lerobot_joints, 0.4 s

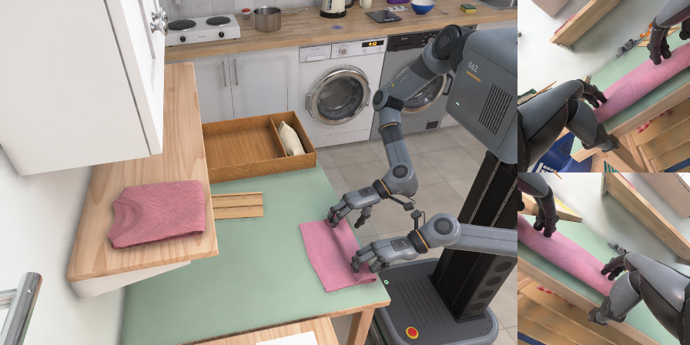R joints 20 34 -81 104 -38 -72 101, 442 -5 836, 38 4 -92, 92 1 38, 72, tips 17 3 123, 28 92 125, 6 92 125, -13 40 66. L joints -24 30 -36 112 -48 -36 74, 435 162 835, 38 -3 -92, -92 -3 -38, 71, tips 17 -4 124, 28 -91 124, 6 -91 124, -13 -40 66. Torso joints 738. Base. Camera 803 715 1699, -10 -76 -64, -98 17 -5
{"right_j1.pos": 19.9, "right_j2.pos": 33.9, "right_j3.pos": -81.3, "right_j4.pos": 104.3, "right_j5.pos": -37.7, "right_j6.pos": -72.3, "right_j7.pos": 100.7, "right_grip.pos": 75, "right_thumb_x.pos": 16.6, "right_thumb_y.pos": 3.2, "right_thumb_z.pos": 123.4, "right_index_x.pos": 27.7, "right_index_y.pos": 92.1, "right_index_z.pos": 124.7, "right_middle_x.pos": 5.6, "right_middle_y.pos": 92.0, "right_middle_z.pos": 124.7, "right_ring_x.pos": -13.1, "right_ring_y.pos": 40.4, "right_ring_z.pos": 66.4, "left_j1.pos": -23.5, "left_j2.pos": 30.0, "left_j3.pos": -36.0, "left_j4.pos": 112.3, "left_j5.pos": -47.7, "left_j6.pos": -36.1, "left_j7.pos": 74.0, "left_grip.pos": 74, "left_thumb_x.pos": 16.6, "left_thumb_y.pos": -3.6, "left_thumb_z.pos": 123.6, "left_index_x.pos": 27.6, "left_index_y.pos": -90.7, "left_index_z.pos": 124.5, "left_middle_x.pos": 5.6, "left_middle_y.pos": -91.3, "left_middle_z.pos": 124.0, "left_ring_x.pos": -13.1, "left_ring_y.pos": -40.4, "left_ring_z.pos": 66.4, "t1.pos": 737.8, "forward.pos": 0.0, "left.pos": 0.0, "turn_left.pos": 0.0}

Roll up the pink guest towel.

{"right_j1.pos": 18.7, "right_j2.pos": 33.5, "right_j3.pos": -83.2, "right_j4.pos": 102.0, "right_j5.pos": -45.0, "right_j6.pos": -72.8, "right_j7.pos": 105.1, "right_grip.pos": 61, "right_thumb_x.pos": 16.8, "right_thumb_y.pos": 10.7, "right_thumb_z.pos": 123.6, "right_index_x.pos": 27.5, "right_index_y.pos": 85.1, "right_index_z.pos": 124.7, "right_middle_x.pos": 5.6, "right_middle_y.pos": 84.1, "right_middle_z.pos": 124.7, "right_ring_x.pos": -13.2, "right_ring_y.pos": 40.4, "right_ring_z.pos": 66.5, "left_j1.pos": -27.8, "left_j2.pos": 26.6, "left_j3.pos": -32.7, "left_j4.pos": 109.2, "left_j5.pos": -62.9, "left_j6.pos": -28.9, "left_j7.pos": 84.2, "left_grip.pos": 58, "left_thumb_x.pos": 16.6, "left_thumb_y.pos": -11.5, "left_thumb_z.pos": 123.6, "left_index_x.pos": 26.3, "left_index_y.pos": -81.9, "left_index_z.pos": 124.4, "left_middle_x.pos": 5.6, "left_middle_y.pos": -83.6, "left_middle_z.pos": 124.4, "left_ring_x.pos": -13.1, "left_ring_y.pos": -40.4, "left_ring_z.pos": 67.4, "t1.pos": 738.4, "forward.pos": -0.2, "left.pos": 0.0, "turn_left.pos": 0.0}
